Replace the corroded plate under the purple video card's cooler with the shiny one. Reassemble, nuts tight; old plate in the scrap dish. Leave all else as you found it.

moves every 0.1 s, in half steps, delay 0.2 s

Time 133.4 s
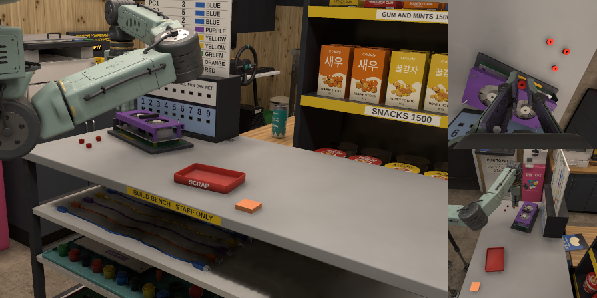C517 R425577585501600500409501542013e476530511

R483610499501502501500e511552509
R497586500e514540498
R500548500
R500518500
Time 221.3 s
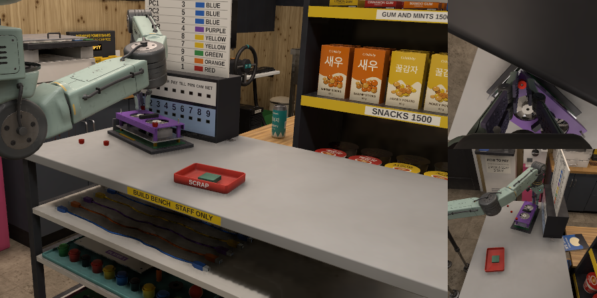C517 R441579624503600503588499453013e456538536

R500502500504622504500e503498497
R500502500504620504500
R500502500504620504500
R500502500504620504500e503494497
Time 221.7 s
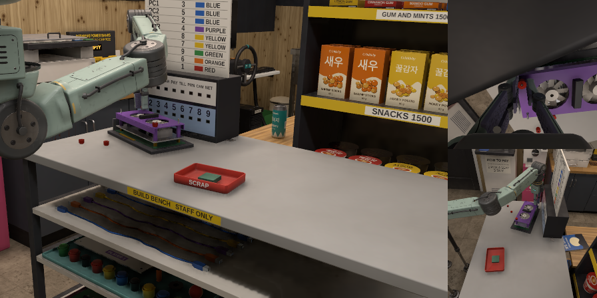C517 R441579624503600503519503402013e456537535

R500500500504624504500
R500500500504624504500
R500500500504620504500e501496499
R500500500504616504510
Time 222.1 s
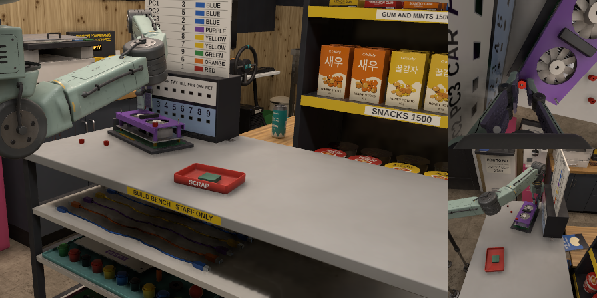C517 R441579624503600503444504417013e456537535

R500500500503574503509
hold
hold
R499500501500492500500
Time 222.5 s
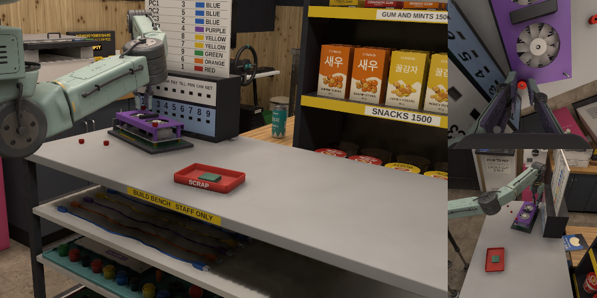C517 R441579624502600504409504459022e457537535

R500500500499450499500e500496497
R500500500499404496500
R500500500497382494500
R500500500496380496500e497502503
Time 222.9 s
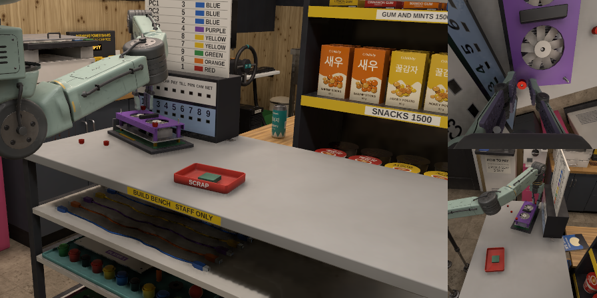C517 R441579624503600504437505422022e457536535

R501500501496380496500
R503500500499380496500
R500500500499378496500e503502500
R500500500496378496500
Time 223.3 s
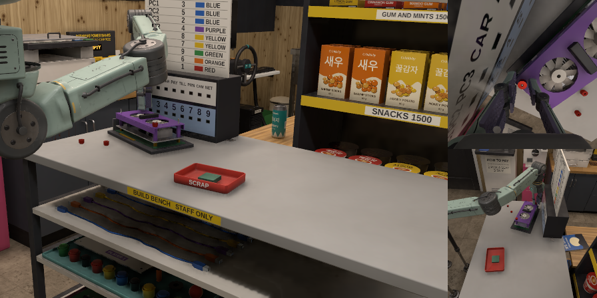C517 R441579624503600504510504401022e457538535

R500500500496376496500
R500502500496380496500e499504501
R501500501497376494500
R500498500499380496500e501496499
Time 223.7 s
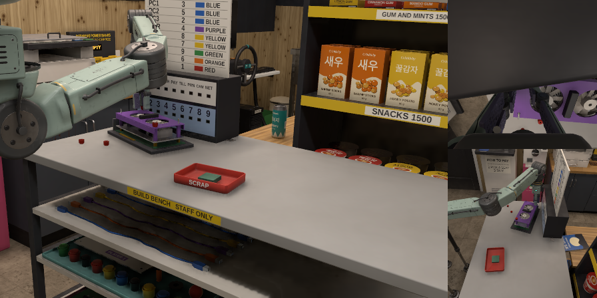C517 R441579624502600503584500446022e457539536

R500500500497378497500
R501500501497378494500
R499500501497380494500e499502501
R500500500497378494500
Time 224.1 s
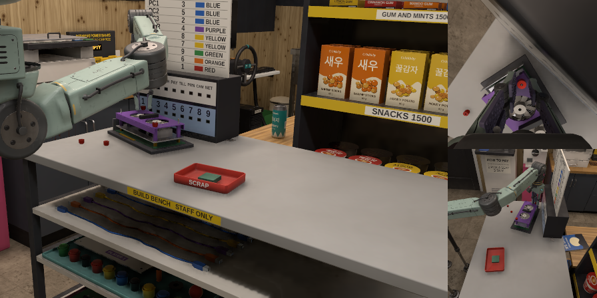C517 R441579624503600504591496542022e457539536

R500500500497378497500e500500500
R500500500496376496500
R499500501497378494500
R499500501497378494500e499500501
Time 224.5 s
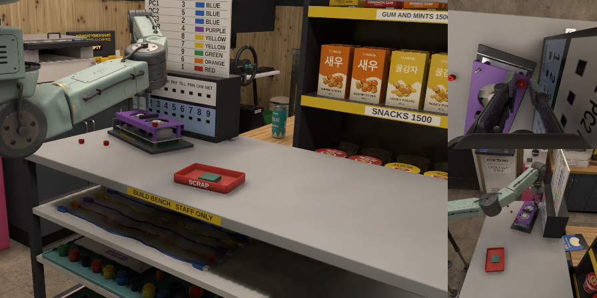C517 R441579624503600504524496597022e456539536

R500500500496378496500
R500498500497380497500
R499500499497376497500e503500497
R499502499499386496486
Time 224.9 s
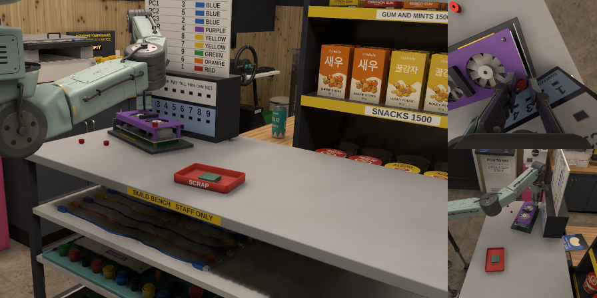C517 R441579624502600504438499579022e456540536

R500500500499430496500
R500500500499470499500
R500500500
hold
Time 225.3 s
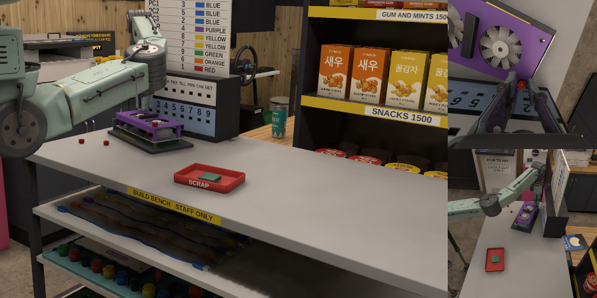C517 R441579624503600504411501545014e456540536

hold
hold
hold
R500500500501550501500
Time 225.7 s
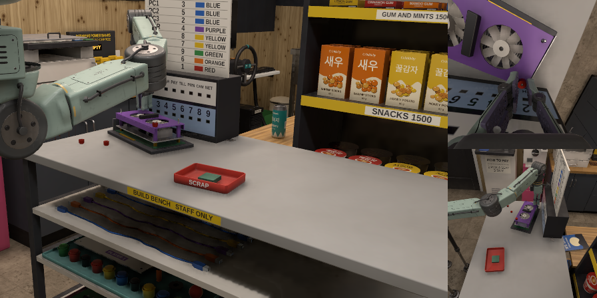C517 R441579624503600504411501545014e456540536

R500500500503600503500e502496496
R500500500503622506500
R500500500503620506500e500494497
R500500500504622504500
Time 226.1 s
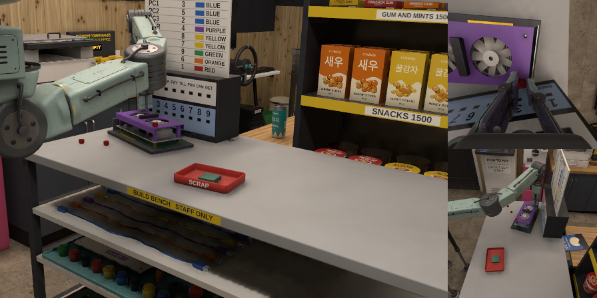C517 R441579624503600504450498586013e456540536

R500500500504624504500
R500500500504620504500e503498497
R500500500503622506500
R500500500503622506500
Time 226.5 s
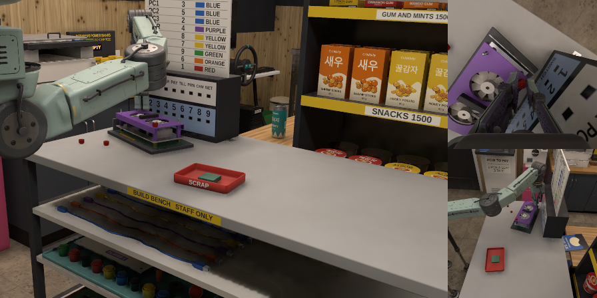C517 R441579624503600504547495588013e457539536

R500500500504622504500e501496499
R500500500503624503500
R500500500503622506500e500494500
R500500500503622506500
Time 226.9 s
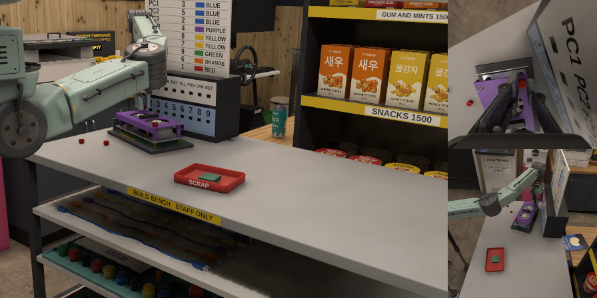C517 R441579624503600503596496529013e456539536

R500500500504622504500
R500500500504624504500e503494497
R500500500504622504500
R500500500504620504500
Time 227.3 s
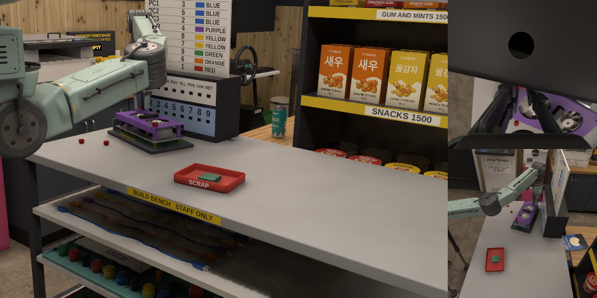C517 R441579624503600503575500434013e457538536

R500500500504620504500e501496499
R500500500504624504500
R500500500504622504500e502492496
R500500500504620504500
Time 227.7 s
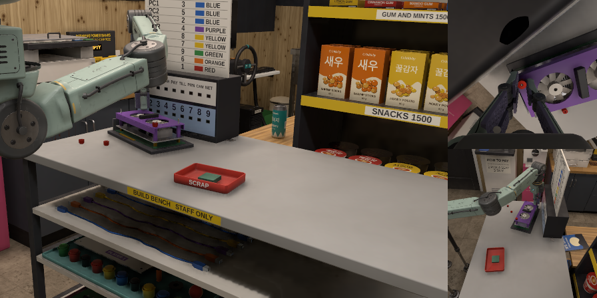C517 R441579624503600503506503400013e456537535

R500500500504624504500
R500500500504622504500e501494499
R500500500504616504510
R500500500503574503509
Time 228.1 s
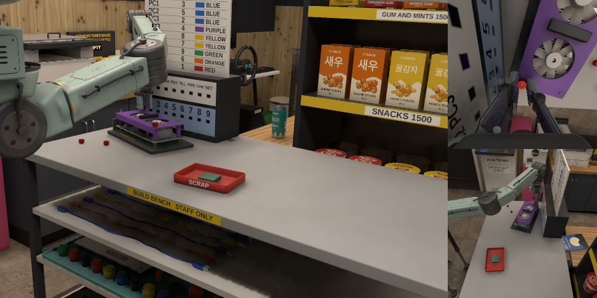C517 R441579624502600504420504440013e456537535

hold
R500498500500504500500
R500500500500492500500
R499500501499450499500e497498503
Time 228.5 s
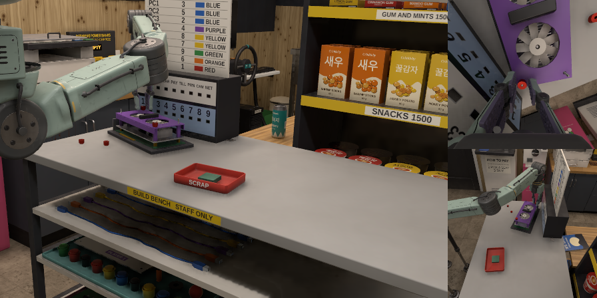C517 R441579624502600504409504459022e457536535

R500500500499404496500
R500498500497384494500e500500500
R501500499496378496500
R500500500496378496500
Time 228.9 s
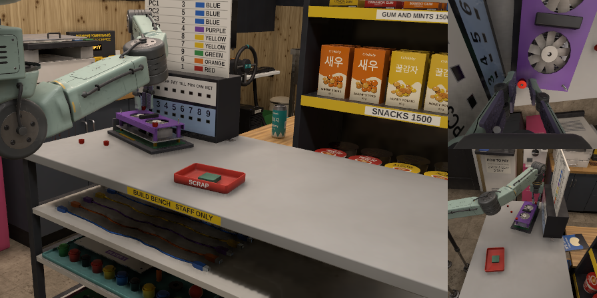C517 R441579624503600504455505411022e457537535

R500502500497378494500e500502500
R500500500499378496500
R503500500496378496500
R503500500496378496500e499502501
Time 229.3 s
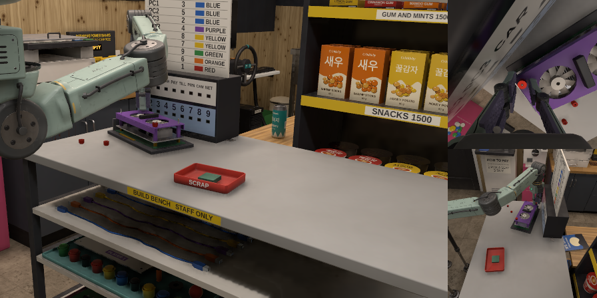C517 R441579624503600504531503405022e457537535

R499502501496380496500
R500500500499378496500e503500500
R500500500499380496500
R501500501497376494500
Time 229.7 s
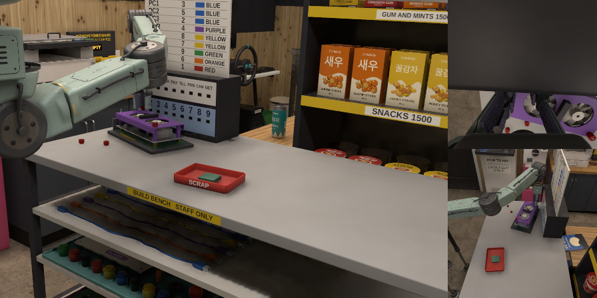C517 R441579624502600504597499476022e457538535

R499500501496378496500e494502505
R499500501496378496500
R500500500497378494500e500498500
R500500500499378496500
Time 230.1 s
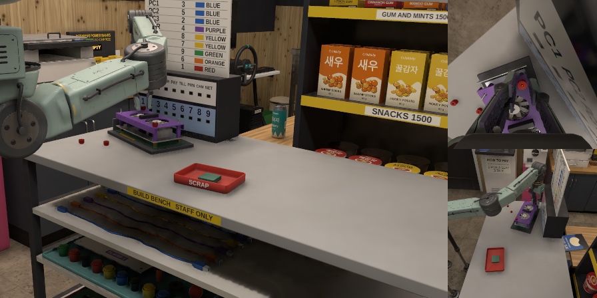C517 R441579624502600503586496552022e456539536

R500500500497380497500
R500500500496378496500e499500499
R500500500497376494500
R500498500497376494500
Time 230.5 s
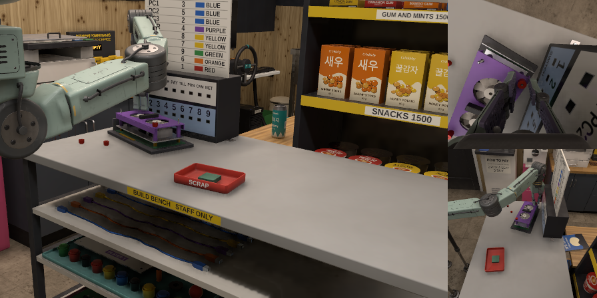C517 R441579624503600503502497600022e456540536

R500500500496376496500e499502499
R499502501497376497500
R500500500499388496486e503498497
R500500500500430497500
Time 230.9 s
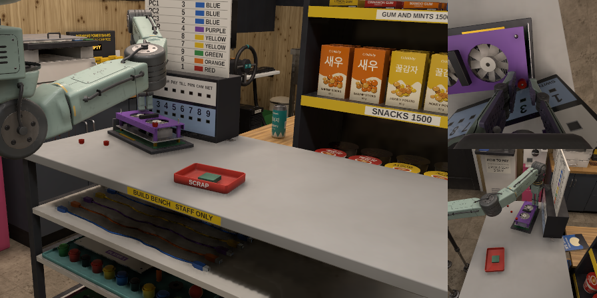C517 R441579624502600503430499571022e456540536

R500500500499472499500
R500500500
hold
hold
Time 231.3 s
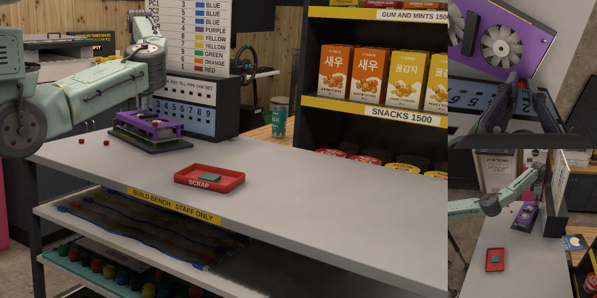C517 R441579624503600503411501545014e456540536

hold
hold
R500500500501550501500
R500500500503600503500e500496500
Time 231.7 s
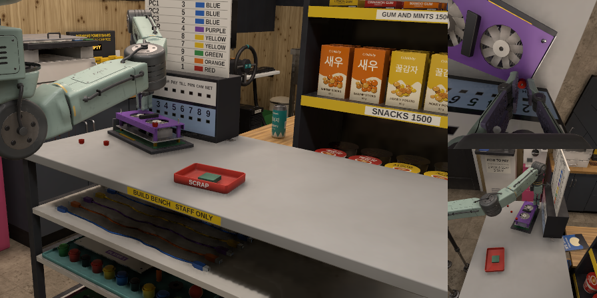C517 R441579624503600503411501545014e456540536

R500500500504622504500
R500500500504620504500
R500500500503620506500e502498496
R500500500503622506500
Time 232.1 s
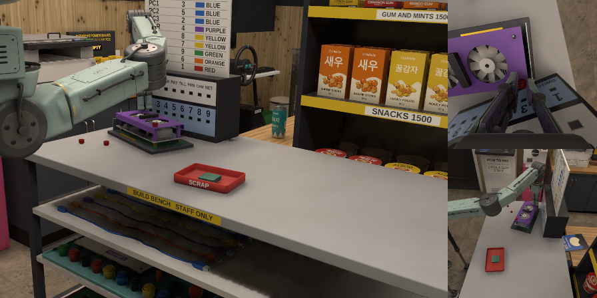C517 R441579624503600503481497598014e456540536

R500500500504622504500
R500500500504624504500e503496497
R500500500504622504500
R500500500504622504500
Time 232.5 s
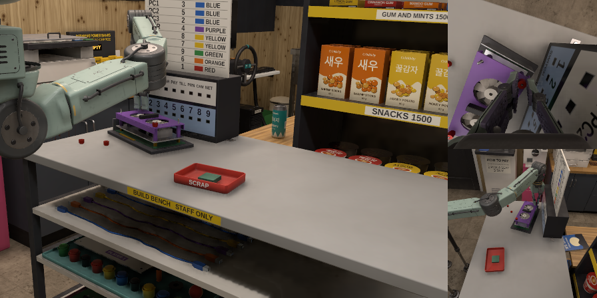C517 R441579624503600503566496575014e456539536

R500500500504622504500e501496499
R500500500504620504500
R500500500504622504500e503494494
R500500500504622504500
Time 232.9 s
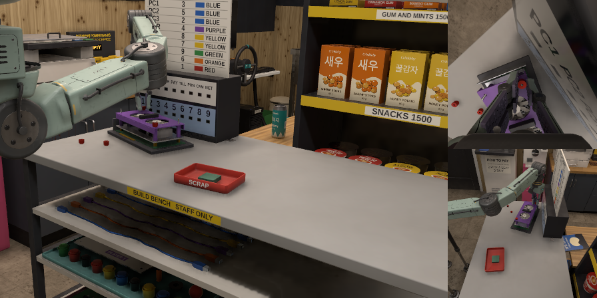C517 R441579624503600503600497496014e456539536

R500500500503622506500
R500500500503622506500e499496501
R500500500504622504500
R500500500504622504500e503496497
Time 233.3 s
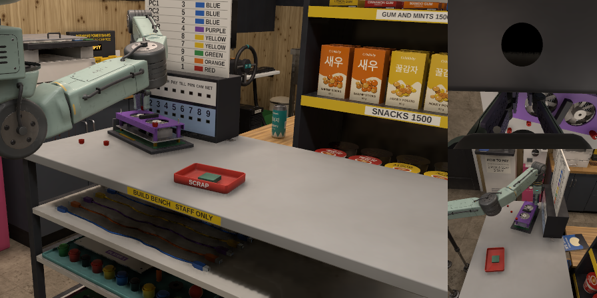C517 R441579624503600503568500426014e456538536

R500500500504620504500
R500500500504624504500e503494494
R500500500504622504500
R500500500504622504500e502490496
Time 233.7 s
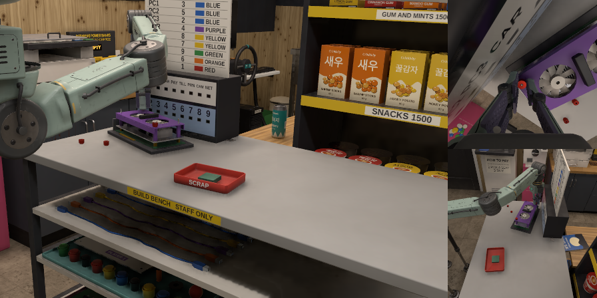C517 R441579624503600503485503401014e456537535

R501500501504622504500
R501500501504616504510
R501500501503576503509e500496500
hold
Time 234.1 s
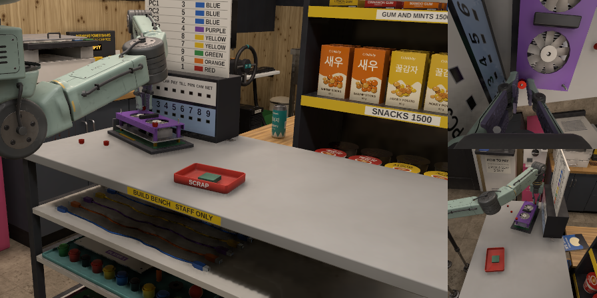C517 R441579624502600504411504455016e457536535

hold
R499500499499492499500
R499500499499450499500
R500500500499404496500e501502501
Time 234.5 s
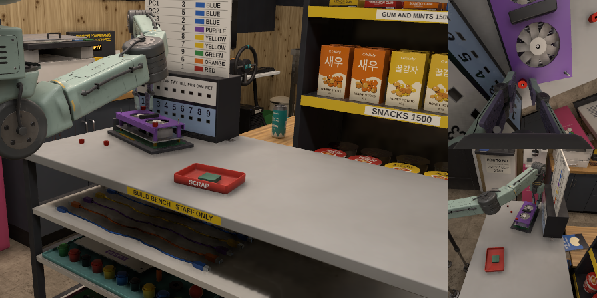C517 R441579624503600503411504454023e456536535

R500500500499382496500
R500500500497380494500
R500502500496378496500e499504501
R500500500496378496500
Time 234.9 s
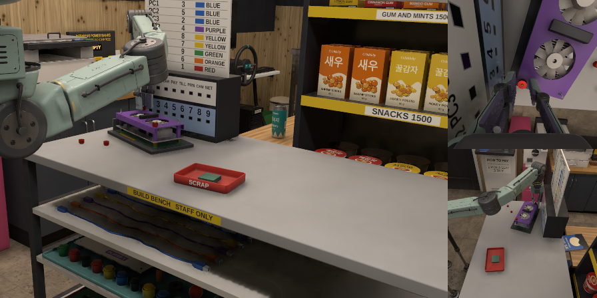C517 R441579624503600504476504403023e457537535

R501498499496378496500e499500501
R501500499499380496500
R501500501499378496500
R501502501496380496500e496502504
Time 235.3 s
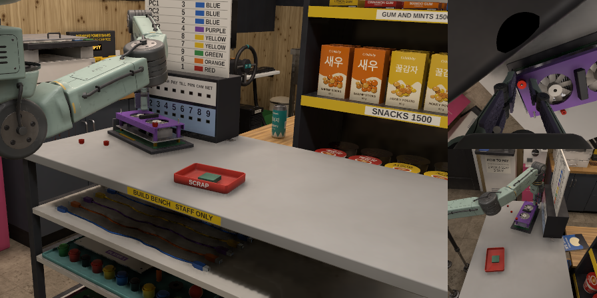C517 R441579624503600504552502415023e457538535

R499500501496378496500
R499498501497378494500e499500501
R500500500497380494500
R501500501497378494500e499500501
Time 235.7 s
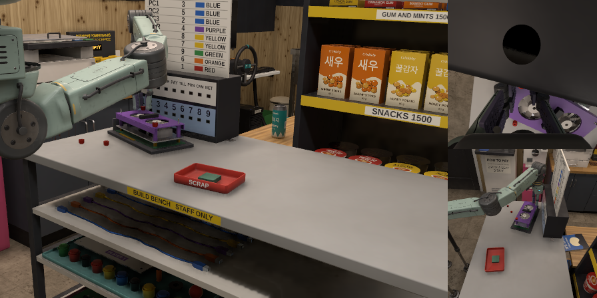C517 R441579624503600504600497498023e457538536

R500502500497378497500
R500500500497378497500e500500500
R500500500496378496500
R499498501497376494500
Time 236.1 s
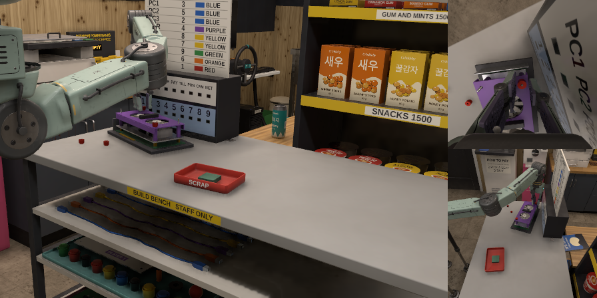C517 R441579624502600503564496577023e457539536

R499500501499376496500e501502501
R500502500499378496500
R501500499497378494500e501498499
R500500500496378496500
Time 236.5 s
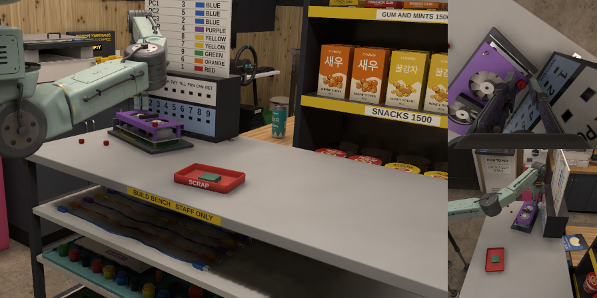C517 R441579624502600504491496599023e457540536

R500500500496378496500
R499502499499386496486e504500499
R500500500500428497500
R500498500499472499500
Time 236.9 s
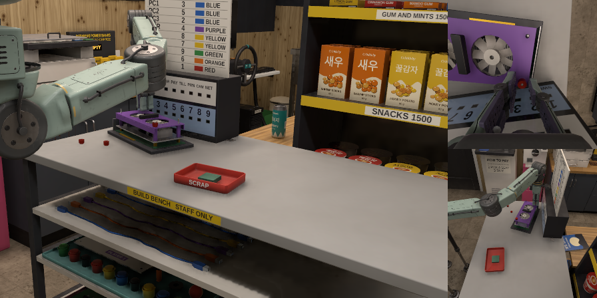C517 R441579624503600504413500550019e457540536

hold
hold
R500500500501550501500
R500500500503600503500e500498500
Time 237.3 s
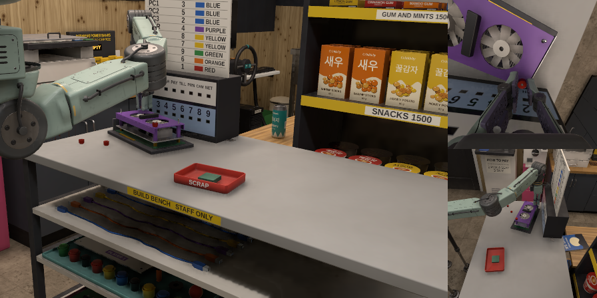C517 R441579624503600503411501545014e456540536

R500500500504622504500
R500500500504622504500e501500499
R500500500503622506500
R500500500503620506500e502498496
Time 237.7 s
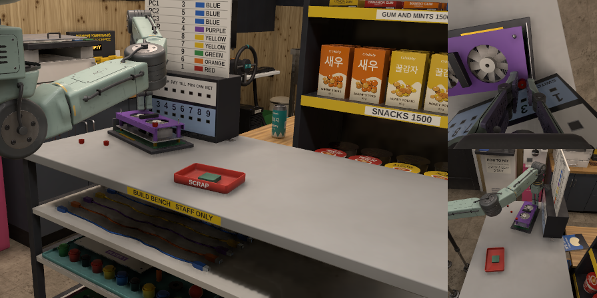C517 R441579624503600503471498596014e456540536

R500500500504622504500
R500500500504624504500e503496497
R500500500504622504500
R500500500504622504500e503494497
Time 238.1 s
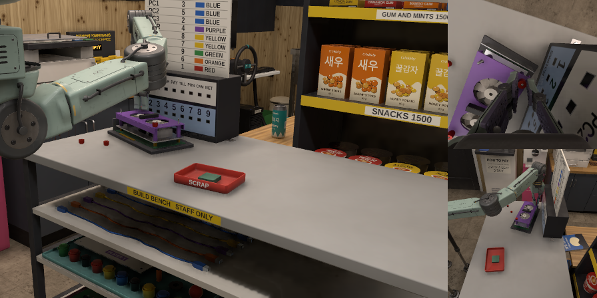C517 R441579624503600503557496582014e456539536

R500500500504622504500
R501500501504622504500e502492496
R501500501503620506500
R500500500503620506500
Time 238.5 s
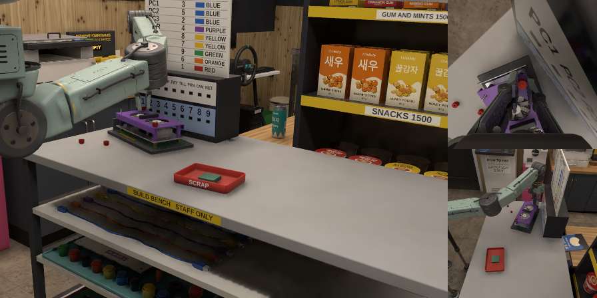C517 R441579624503600504600497506014e457538535

R500500500503620503500e500494497
R500500500503624503500
R500500500504624504500
R500500500504622504500e501496499
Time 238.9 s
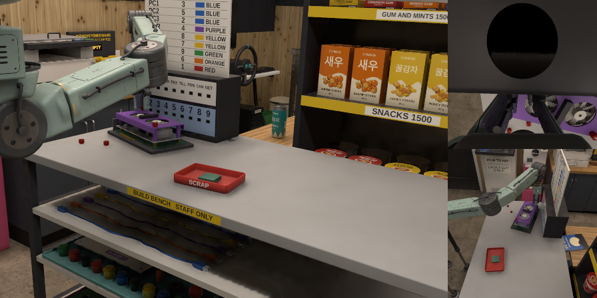C517 R441579624503600503559501419014e456538535

R500500500504622504500
R500500500504622504500
R500500500504624504500e502494496
R500500500504622504500
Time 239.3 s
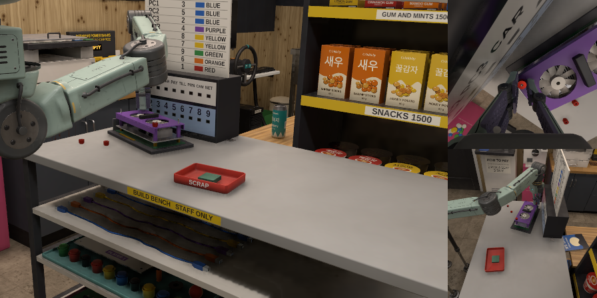C517 R441579624503600503485504401014e457537535

R500500500504622504500
R500500500504614504510e501490499
R500500500503572503508
R500500500500526500500
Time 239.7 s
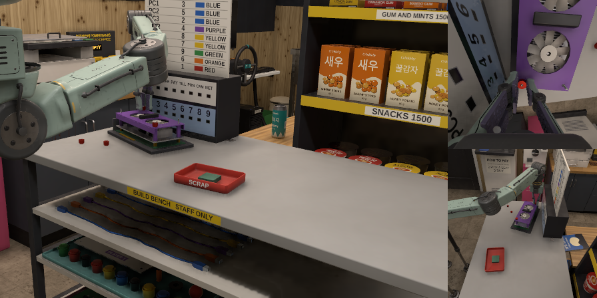C517 R441579624502600504411504455015e457536535

hold
R500500500500492500500
R500498500499450499500
R500500500497406497500e500502500
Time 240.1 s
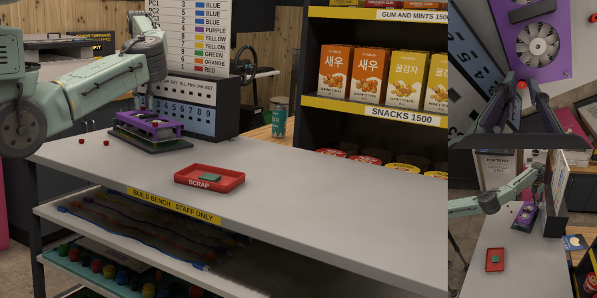C517 R441579624503600504411504454022e457535535

R500502500499382496500
R503500500499380496500
R503500500497378494500e500502500
R500500500496376496500
